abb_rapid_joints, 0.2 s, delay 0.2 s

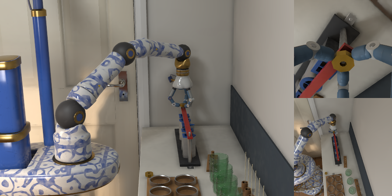R joints -47 50 -11 53 8 78 32, 507 405 125, 0 -1 -100, 99 10 0, 29, tips 0 -22 132, 20 10 132, -20 12 132. Torso joints 463. Base. Camera 361 -1640 720, -1 97 -26, 100 0 -3
MoveAbsJ [-47.0,50.1,-10.5,53.2,8.1,77.6,32.5], vmax, fine, tool0;
g_MoveTo 28.7;
Set_thumb [0.0,-22.0,131.6];
Set_index [19.8,10.4,132.1];
Set_middle [-19.5,11.6,132.5];
Set_torso [463.3];
Set_base [0.0,0.0,0.0];

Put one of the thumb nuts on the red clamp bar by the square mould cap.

MoveAbsJ [-46.6,50.0,-9.6,53.1,7.3,77.7,28.2], vmax, fine, tool0;
g_MoveTo 40.1;
Set_thumb [0.0,-26.9,131.6];
Set_index [25.2,13.7,132.0];
Set_middle [-24.0,13.9,132.7];
Set_base [0.1,0.2,0.0];
